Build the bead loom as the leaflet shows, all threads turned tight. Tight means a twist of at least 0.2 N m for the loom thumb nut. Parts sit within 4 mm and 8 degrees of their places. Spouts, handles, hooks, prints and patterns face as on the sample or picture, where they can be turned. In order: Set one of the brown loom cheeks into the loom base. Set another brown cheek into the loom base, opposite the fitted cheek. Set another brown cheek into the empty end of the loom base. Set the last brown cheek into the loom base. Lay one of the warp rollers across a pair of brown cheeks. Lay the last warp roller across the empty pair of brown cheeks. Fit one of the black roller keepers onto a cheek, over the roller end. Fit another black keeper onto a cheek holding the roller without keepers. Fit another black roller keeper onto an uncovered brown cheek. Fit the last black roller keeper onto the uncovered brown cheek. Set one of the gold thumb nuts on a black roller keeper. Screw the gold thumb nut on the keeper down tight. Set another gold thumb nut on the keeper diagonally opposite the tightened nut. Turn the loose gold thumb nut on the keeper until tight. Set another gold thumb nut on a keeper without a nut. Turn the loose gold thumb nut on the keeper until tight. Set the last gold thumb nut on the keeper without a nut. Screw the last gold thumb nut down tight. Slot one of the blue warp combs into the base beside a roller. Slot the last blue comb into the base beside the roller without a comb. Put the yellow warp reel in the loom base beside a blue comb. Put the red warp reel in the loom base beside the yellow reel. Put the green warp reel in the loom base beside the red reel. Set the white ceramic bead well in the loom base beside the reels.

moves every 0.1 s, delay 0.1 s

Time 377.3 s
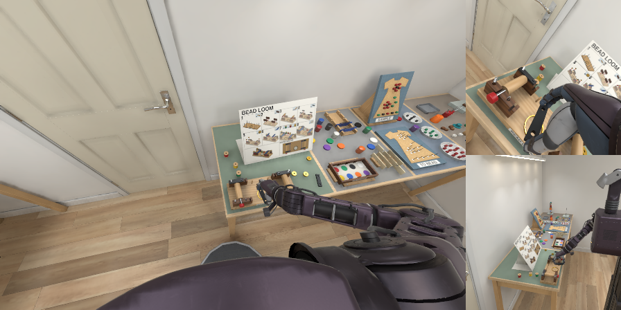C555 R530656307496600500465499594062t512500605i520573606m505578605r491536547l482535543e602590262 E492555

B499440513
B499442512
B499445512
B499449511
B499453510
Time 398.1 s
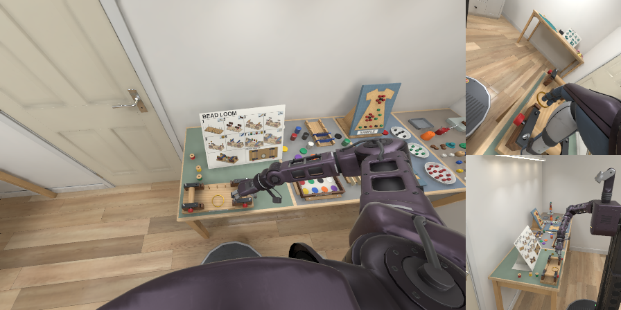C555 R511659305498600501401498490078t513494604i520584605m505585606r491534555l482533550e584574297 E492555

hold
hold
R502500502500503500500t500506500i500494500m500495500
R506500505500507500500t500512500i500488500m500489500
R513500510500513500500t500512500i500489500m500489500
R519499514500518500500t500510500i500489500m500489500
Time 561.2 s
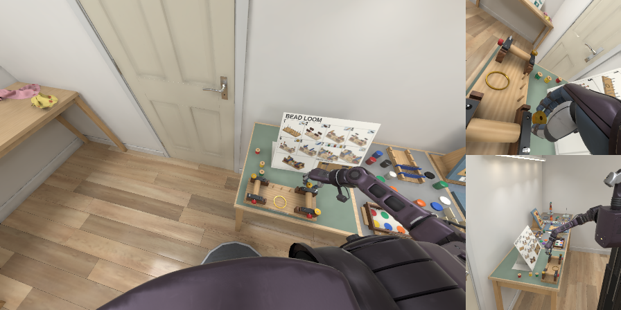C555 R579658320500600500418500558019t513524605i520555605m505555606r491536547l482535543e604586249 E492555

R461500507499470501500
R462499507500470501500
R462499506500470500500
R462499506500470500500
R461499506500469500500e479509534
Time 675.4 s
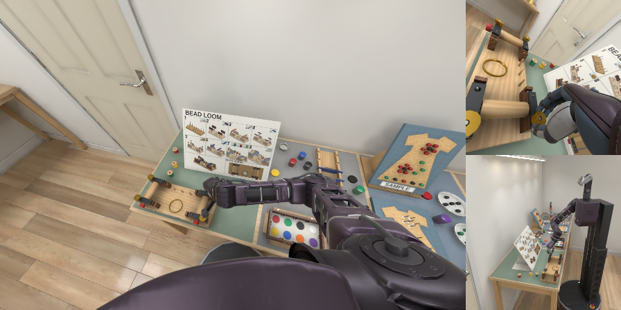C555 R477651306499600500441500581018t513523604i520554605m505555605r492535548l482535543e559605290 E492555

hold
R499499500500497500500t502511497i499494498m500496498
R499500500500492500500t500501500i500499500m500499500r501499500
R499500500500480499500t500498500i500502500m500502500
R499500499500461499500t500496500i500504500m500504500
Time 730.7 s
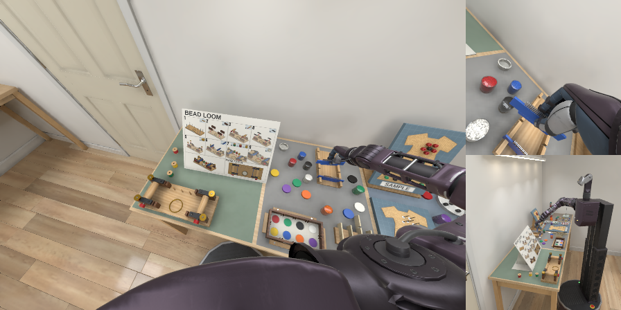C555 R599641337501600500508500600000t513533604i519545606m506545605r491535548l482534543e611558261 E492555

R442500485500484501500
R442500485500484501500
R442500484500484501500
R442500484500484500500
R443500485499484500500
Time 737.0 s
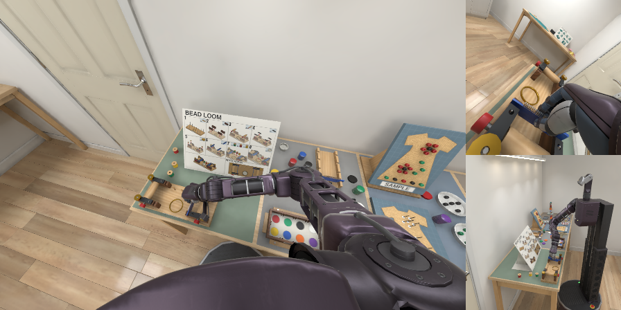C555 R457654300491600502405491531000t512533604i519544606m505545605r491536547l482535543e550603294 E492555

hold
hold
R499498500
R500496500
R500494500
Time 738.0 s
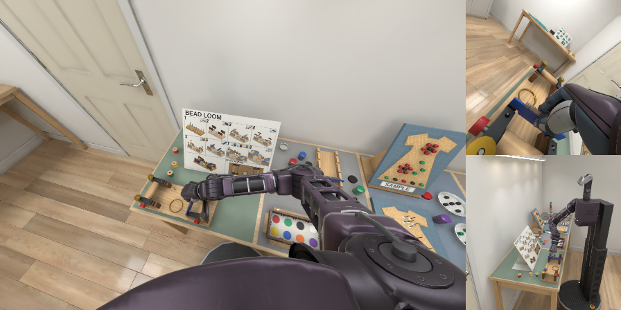C555 R458650300491600502405491531000t512533604i519544606m505545606r491536547l482535543e550601295 E492555

hold
R499500500499500500500
R498501500498499500500
R498502500498499500500
R499503500498499500500
hold
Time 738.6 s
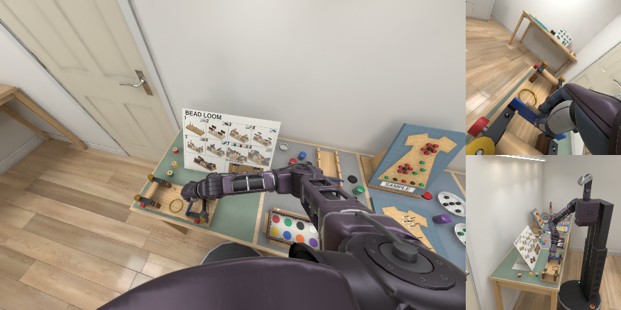C555 R457651300491600499405492530000t512533604i519544606m505545606r491536547l482535543e550601296 E492555

hold
hold
R499501500
hold
R499502499
R499503499t501514495i499492497m500493497
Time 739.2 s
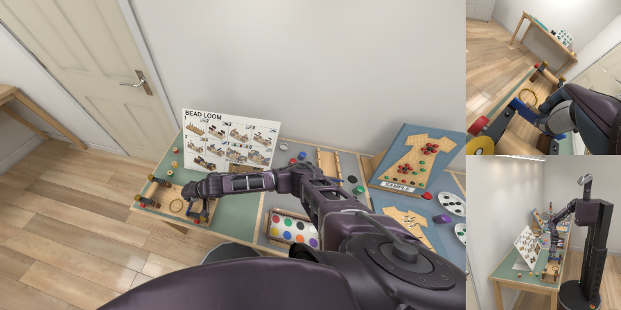C555 R457652300491600499405492530000t512533604i519544606m505545606r491536547l482535543e550601296 E492555

R499504499
R499504499
R500504499
R500504499
R499505500
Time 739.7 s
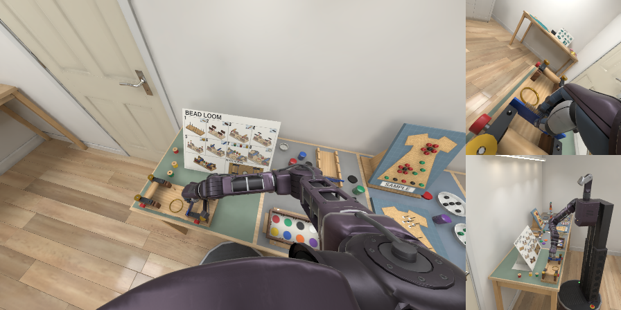C555 R457654300491600499405492530000t512533604i520544606m505545606r491536547l482535543e550602295 E492555

R499505500
R499505500
R499504499
R499503499
hold
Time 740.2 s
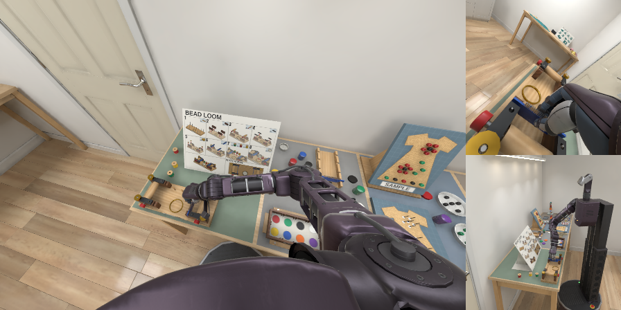C555 R457656300491600499405492530000t512533604i520544606m505545606r491536547l482535543e550603295 E492555

R499501499
Rt503514495m499493496
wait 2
Rt501507497i499496498m500496498
R499500500t499500500i500501500m501500500
R499499500t500498500i500502500m500502500
R499498500t500496500i500504500m500504500
R499495499t500492500i501510500m500509500r500500501l500500501
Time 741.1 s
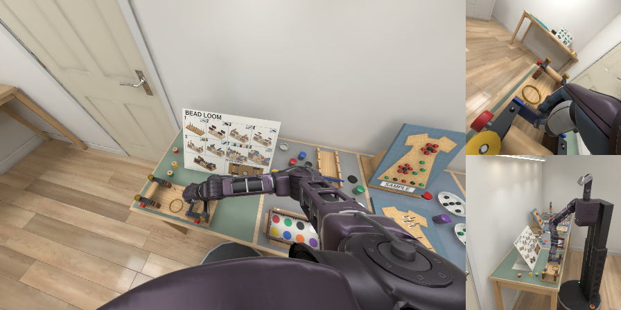C555 R457656300491600499405492530003t512531605i520546606m505547606r491536547l482535543e550602295 E492555

R500490499i500508500r500497503l501497503
R500482499t500496500m500505500r500499504l500499503
R501475500i499501500m500501500r500498504l501498505
R505472501500501500500r500500505
R512474503500503500500l500499503
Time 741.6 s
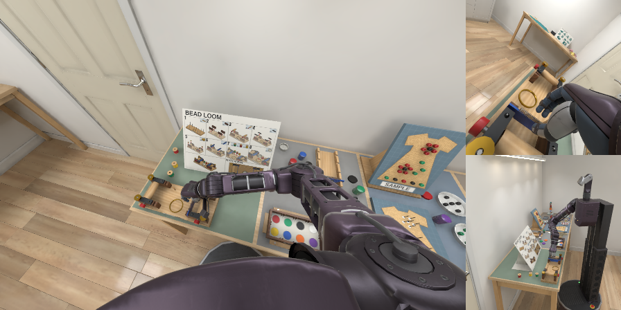C555 R458648300491600499405492530017t512524604i520554606m505555606r492534551l482533547e552599297 E492555

R526481505499507500500
R539488507499511499500r500500502l500500501e536491495
R549495509499514499500
R554498510499515499500l501500501
R557500510499516498500
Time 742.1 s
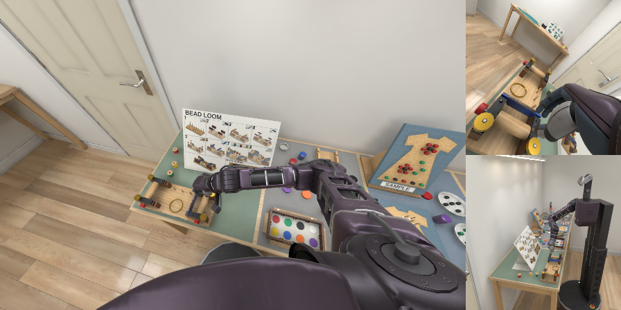C555 R475640303491600499411493546017t512524604i520554606m505555606r492534555l482533549e570595293 E492555

R558500510499516498500
R557501511499516498500
R557500511499516499500e543477475
R557500511499516499500e540473475
R557500511499517498500
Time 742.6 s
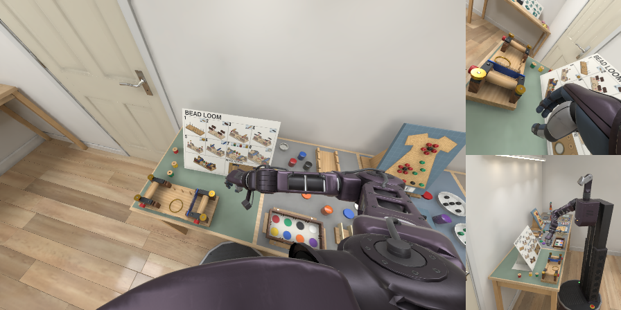C555 R504640309493600499427495568017t512524604i520554606m505555606r492534556l482532550e592585281 E492555

R557500511499517498500
R557500511499516499500
R557500511499516499500
R557500511499516498500
R557500511500516498500
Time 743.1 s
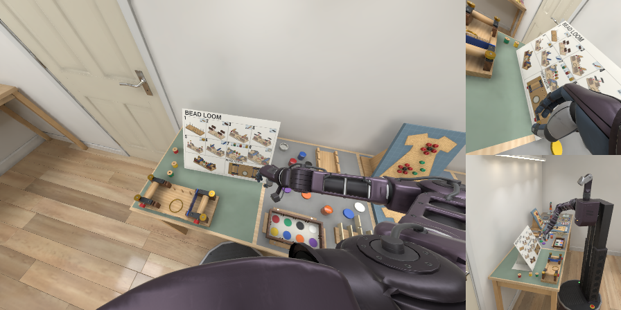C555 R534640315495600499450498586017t512524604i520554606m505555606r492534556l482532550e606571268 E492555

R557500511500516498500
R557500511500516499500
R557500511499516499500
R557500511499516499500
R558500512500517498500
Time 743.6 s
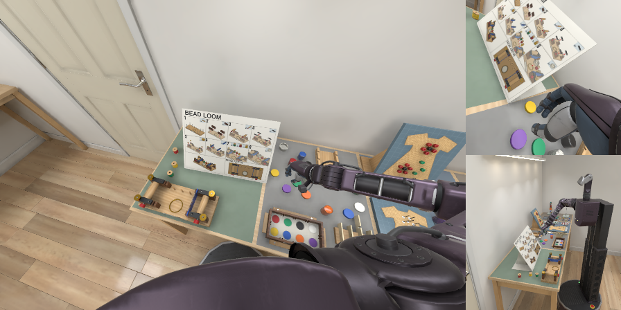C555 R563641320496600499475500597017t512524604i520554606m505555606r492534556l482532550e611559259 E492555

R557500511500516498500
R557500511500516498500
R556499511500516499500
R557499511500516499500
R555501511500516498500
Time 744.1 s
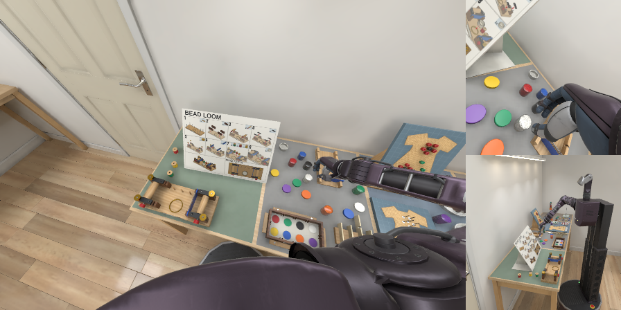C555 R592641326498600500503500600017t512524604i520554606m505555606r492534556l482532550e613553256 E492555

R552503511500515498500
R542510509500512499500
R530517506500509499500
R516525503500505499500
R507528501
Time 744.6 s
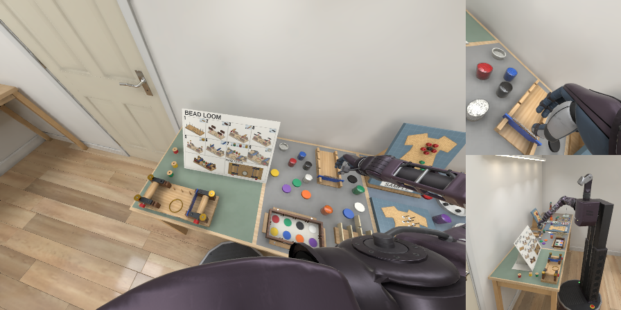C555 R614646330499600500524501597017t512524604i520554606m505555606r492534556l482532550e611558258 E492555

R501524500
R499516500
R498507500
R498502500
hold
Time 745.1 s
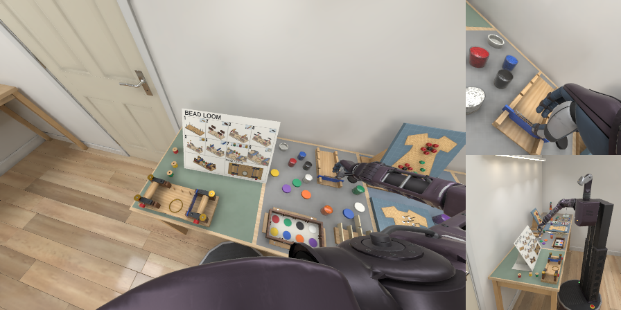C555 R615655331500600500525500597017t512524604i520554606m505555606r492534556l482532550e610564260 E492555

hold
R499502499
R498506499
R497513499
R497518499e495513506
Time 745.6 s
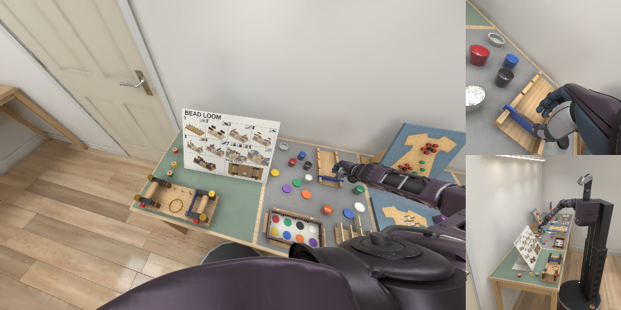C555 R614657331500600500525500597017t512524604i520554606m505555606r492534556l482532550e610566261 E492555

R498519499e495514506
R498516500e495513505
R499511499e496510503
R499505499
hold
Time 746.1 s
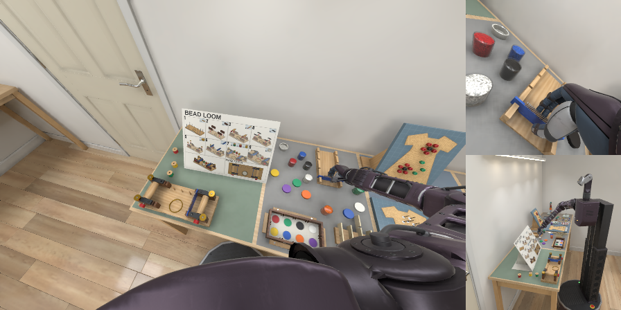C555 R614665330500600500525500597017t512524604i520554606m505555606r492534556l482532550e607571263 E492555

R499500500
R499500500
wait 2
Rt500505500i500494500m500494500
hold
Rt500505500i500494500m500494500
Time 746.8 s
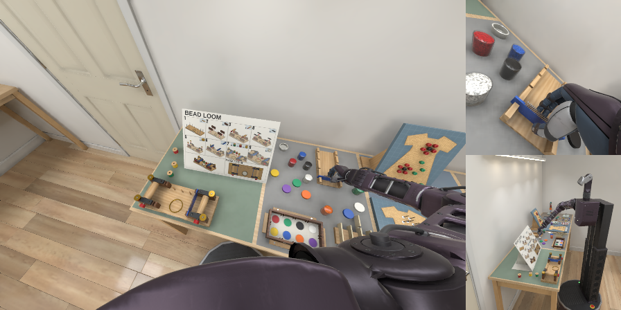C555 R614665331500600500525500597010t512528605i520550606m505550606r492534556l482532550e607572263 E492555

Rt500505500i500493499m500494499
Rt500505500i500494500m500494500
Rt500505500i500495500m500494500
Rt500502499i499498499m500498499
Rt501508497i498496498m499496497r500500499l500500499
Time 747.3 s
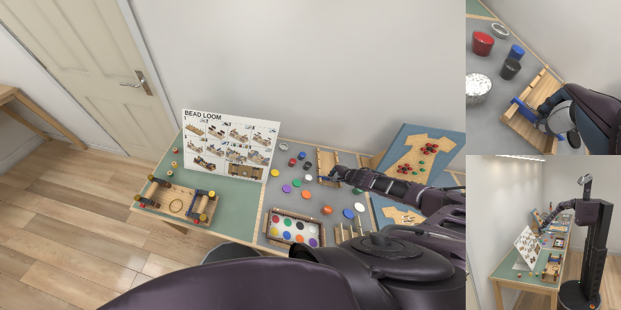C555 R614665331500600500525500597001t512531605i520545606m506545607r492534556l482532550e607571263 E492555

Rt502514494i498494496m499494495r500500497l500500498
Rt502517493
Rt502517494i499493497m499493497l501500498
Ri498491497r500500498l501501498
R499495500t502514495r500500498
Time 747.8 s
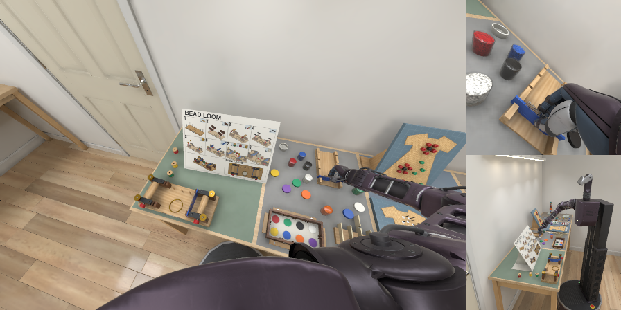C555 R614665330500600500525500597000t512533604i520545606m505545606r492534553l483533547e607572263 E492555

R499489499
R499481499t502515494m500492496r500500498l500500498
R497474499
R491472498500497500500
R482473496500493500500r500500498l500501498
